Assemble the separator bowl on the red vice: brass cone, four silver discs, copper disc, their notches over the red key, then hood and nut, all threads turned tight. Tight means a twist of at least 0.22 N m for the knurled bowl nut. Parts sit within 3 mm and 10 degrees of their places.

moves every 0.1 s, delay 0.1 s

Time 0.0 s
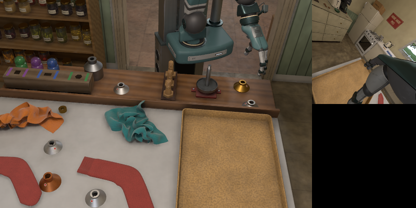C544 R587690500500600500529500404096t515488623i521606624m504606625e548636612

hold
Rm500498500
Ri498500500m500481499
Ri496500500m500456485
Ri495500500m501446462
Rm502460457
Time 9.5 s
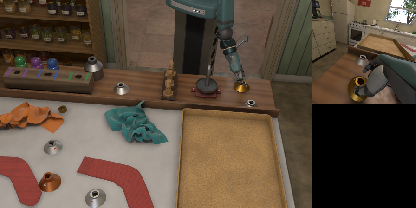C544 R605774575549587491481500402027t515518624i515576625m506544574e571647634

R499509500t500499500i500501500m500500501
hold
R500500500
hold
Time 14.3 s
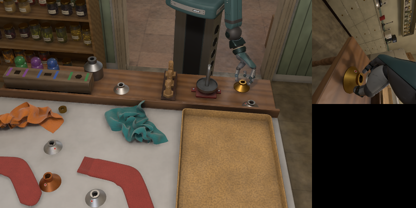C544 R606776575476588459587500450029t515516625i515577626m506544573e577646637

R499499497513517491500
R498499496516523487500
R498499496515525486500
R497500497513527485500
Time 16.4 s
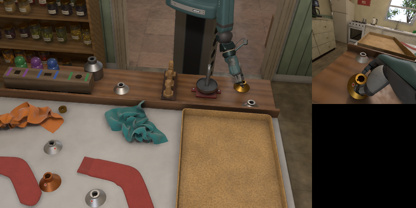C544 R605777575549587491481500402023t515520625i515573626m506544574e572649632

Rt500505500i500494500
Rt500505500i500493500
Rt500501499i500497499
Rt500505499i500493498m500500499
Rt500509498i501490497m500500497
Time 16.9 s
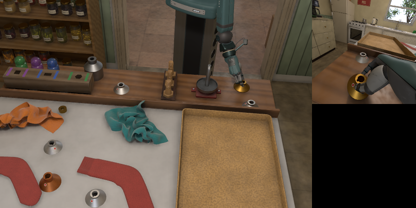C544 R605777575549587491481500402017t515523624i515567626m506544574e572649632

Rt501510498
R500499500500498502500t501511498i502490498m500500497
R501498499501492509500m500500497
R503497498501485516500m500500497
R504497499500479519500m500500497
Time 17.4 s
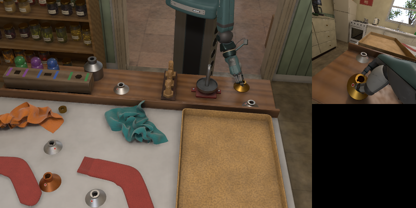C544 R605777575545589494486500401016t515524624i515567626m506544570e571648633

R504497499499477520500
R503498500498476520500m500500497
R503498500497475519500
R504499501495475518500m500500497
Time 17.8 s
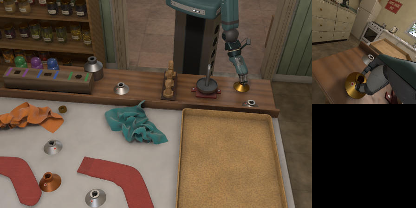C544 R605776574518598503518499402016t515524624i516567626m506544567e572646635

R504499502493475516500
R503500502491475516500
R503500502490475515500m500501499
R503500503489475515500
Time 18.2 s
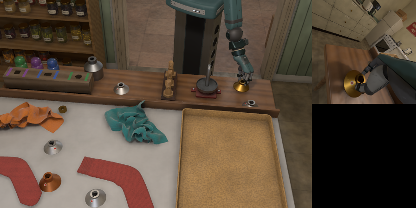C544 R606776575493600495553499415016t515524624i516567626m506544564e574645636

R502500504487476513500
R501500504488480511500
R500501503490485508500
R500500502494492504500
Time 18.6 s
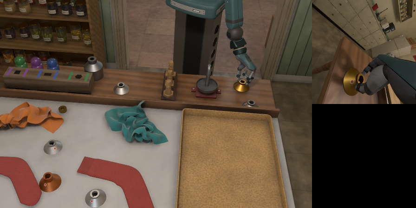C544 R606776575478593470580500440017t515524624i516567626m506545563e576646637

R500500501
hold
hold
Rt500505499i500495499
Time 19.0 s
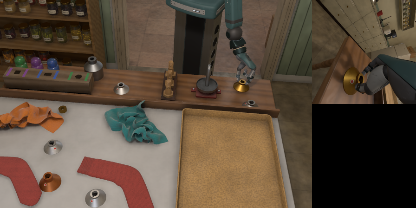C544 R606776575477591466583500444017t515524624i516567626m506545563e576646637

Rt500501500i500499500
R500499500t500498500i500502500
Rt500496500i500504500
Rt500491500i500511500m500499503
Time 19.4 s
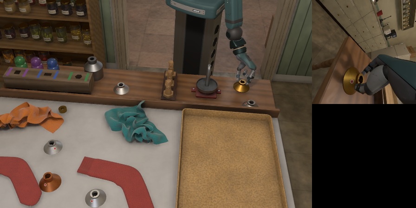C544 R606776575477591466583500444020t515522625i515568626m506545563e576646637

Rm500499506
Rt500497500i500505500m500500506
Ri500501499m500500506
Rm500500505
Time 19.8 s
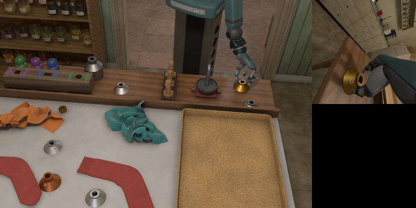C544 R606776575477591466583500444031t515515625i515578626m506544569e576646637

hold
Rm500500502
hold
R499500499503504498500
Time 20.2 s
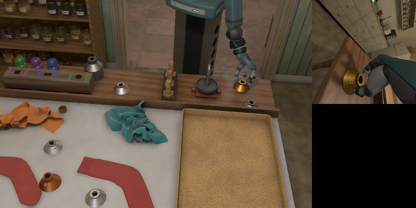C544 R606776575477591466583500444030t515516625i515578625m506544574e576646637

R499499498509512493500
R499499497513519489500
R498500497514523487500
R497500497512525485500
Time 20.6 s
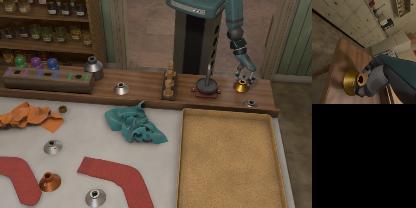C544 R606776575485598486566500425030t515516625i515578625m506544574e575645636

R497500498511526485500
R497500498509526484500
R496500498508526483500
R496500499506527482500
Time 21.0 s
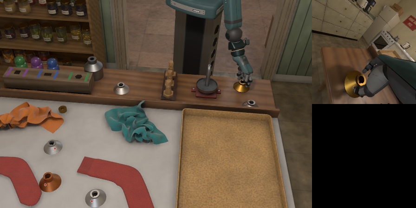C544 R606777575507600502533500405030t515516625i515578625m506544574e573646635

R495501500504526481500
R495501501502525480500
R496501501501523480500
R496502501500520481500
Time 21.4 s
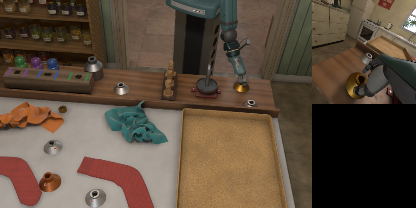C544 R605777575532595500500500400030t515516625i515578625m506544574e572646634

R497502501499515485500
R498501501498509490500
hold
hold
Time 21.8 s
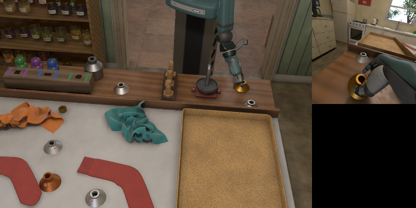C544 R605777575549587490481500402030t515516625i515578625m506544574e572649632

hold
R499500500t500505500i500496500
hold
Rt500505500i500496500
Rt500505500i500496500
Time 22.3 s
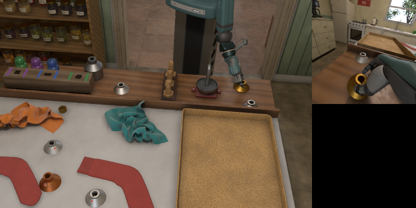C544 R605777575549587490481500402024t515520625i515574625m506544574e571649632

Rt500505500i500496500
Rt500505500i500496500
Rt500500499i500496500
Ri500496500
Rt500504499i500498500
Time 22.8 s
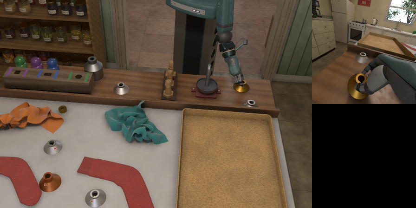C544 R605777575549587490481500402018t515524624i515570625m506544574e571649632

Rt500509499i500496499m500500498
Rt501511498i501494498m500500497
R499500500500501499500m500500497
R499501501499505494500t501508499i501493499m500500497
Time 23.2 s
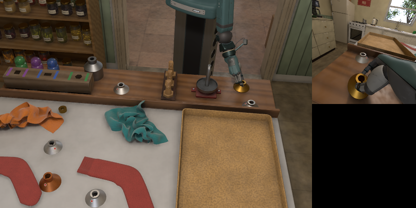C544 R605777575549587490481500402015t515526624i515569625m507544571e571649632

R499500502498508490500m500500497
R499497501498506492500m500500497
R498491500
R497481499i501492498m500500497
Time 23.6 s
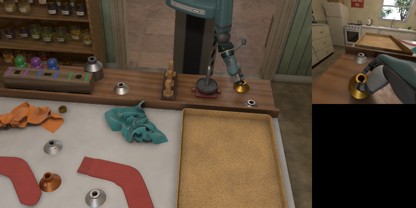C544 R604777575556581484473500404015t515527624i516570626m507544568e572650631

R493472499500501500500
R486462496500503500500m500500497
R478455493500505500500
R473450493500506500500
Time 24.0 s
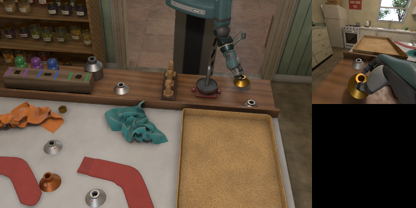C544 R601765574556581482471500404015t515526625i516569625m507544565e568641637

R470446493500506500500m500501498
R468445493500507500500
R464449493501508500500
R456461493501509500500
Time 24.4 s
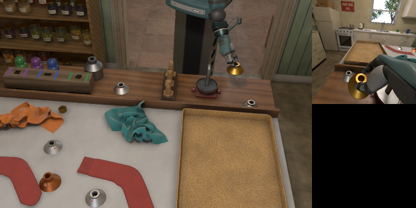C544 R587740570554581476460500408016t515526625i516569625m507545562e555623655

R449473493500511501500
R449487495500510500500
R455496497500510500500
R468505498500507500500
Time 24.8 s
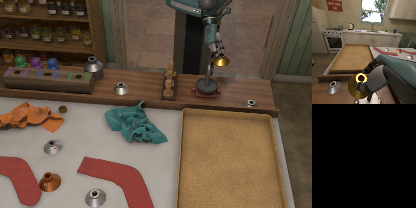C544 R567731568550581469447500415016t515526625i516569625m507545562e547619661

R480509499500504501500
R490507500
hold
hold
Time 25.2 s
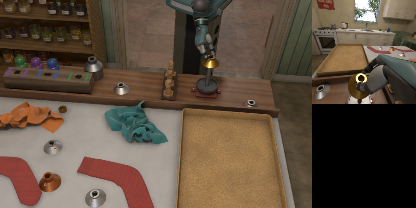C544 R560733567548581467443500418016t515526625i516569625m507545562e546619660

R499500500
hold
hold
R500506501
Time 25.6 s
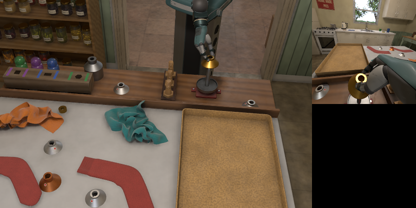C544 R559733567548581467443500418016t515526625i516569625m507545562e546619659

R500514501
R501517500
R501515500
R500513501
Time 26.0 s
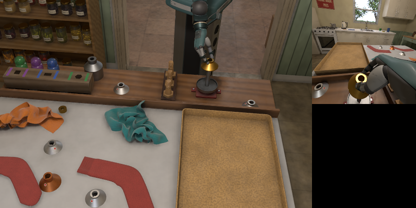C544 R560739567548581467443500418016t515526625i516569625m507545562e546622654

R499512501
R499512500
R500512500
R500512500
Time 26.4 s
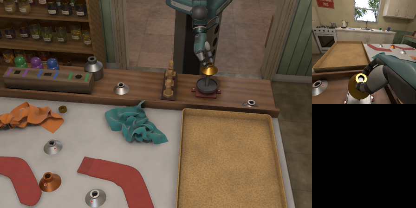C544 R560745568548581467443500418016t515526625i516569625m507545562e547625649

R500511500
hold
R500502500
hold
